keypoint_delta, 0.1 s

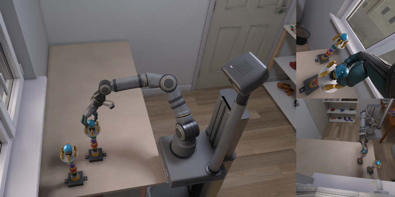R -244 1139 958, 0 100 0, -81 1 -58, 34, tips 11 16 104, 20 62 105, 6 61 105. Base. Camera 1453, 3 70 71, 100 -5 0

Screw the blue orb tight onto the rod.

R501502500495499466505499531t502516497i499492499m500492498 B500500500
